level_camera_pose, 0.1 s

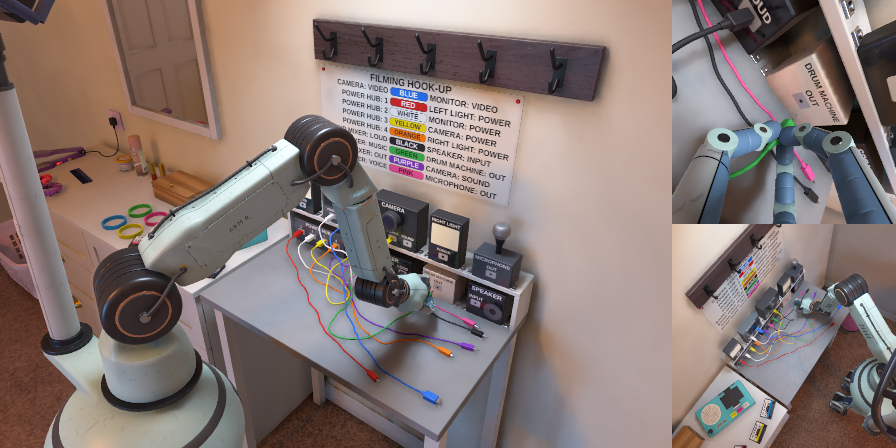R 192 810 1006, 52 60 61, 85 -39 -34, 3, tips 0 -12 146, 3 2 142, -11 8 146. Base. Camera 863, -2 51 86, 100 4 0
R548703502552560561585461466003t500500500i500500500m500500500 B500500500

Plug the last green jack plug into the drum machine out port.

R550703505551560562586461466000t500506497i501500501m505492496
